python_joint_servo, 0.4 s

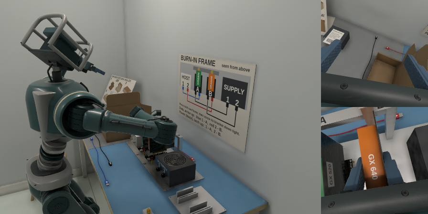R joints 77 40 -93 123 -144 89 95, 477 -140 133, 63 -11 -77, -17 -99 0, 31. L joints 4 72 53 136 -101 95 33, 365 394 429, 86 2 -51, 3 -100 1, 110. Torso joints 420. Base. Camera -177 -1036 669, 56 77 -31, 81 -59 0
right.servo_j([1.346, 0.696, -1.622, 2.147, -2.516, 1.559, 1.659])
right.gripper.move(0.031)
left.servo_j([0.062, 1.264, 0.923, 2.380, -1.761, 1.659, 0.577])
left.gripper.move(0.110)
torso.move(0.420)
base.move(0.000, 0.000, 0.000)

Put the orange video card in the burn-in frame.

right.servo_j([1.326, 0.691, -1.632, 2.122, -2.543, 1.538, 1.661])
right.gripper.move(0.001)
left.servo_j([0.062, 1.263, 0.924, 2.381, -1.761, 1.659, 0.576])
